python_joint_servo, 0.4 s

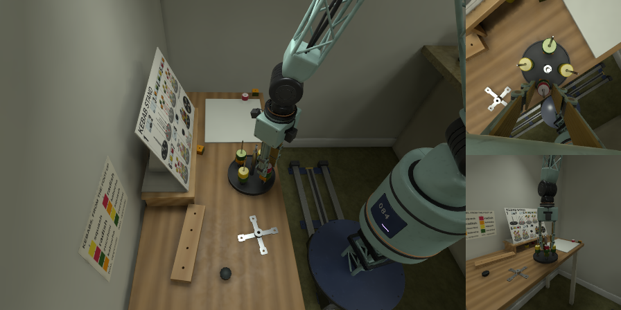R joints 26 31 134 0 16 30, 514 -238 123, 0 0 -100, -82 -57 0, 47. Torso joints 158. Base. Camera 821 286 874, -20 -61 -77, -96 26 5
arm.servo_j([0.456, 0.535, 2.332, -0.008, 0.277, 0.516])
arm.gripper.move(0.047)
torso.move(0.158)
base.move(0.000, 0.000, 0.000)

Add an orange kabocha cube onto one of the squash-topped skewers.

arm.servo_j([0.455, 0.521, 2.332, -0.008, 0.290, 0.517])
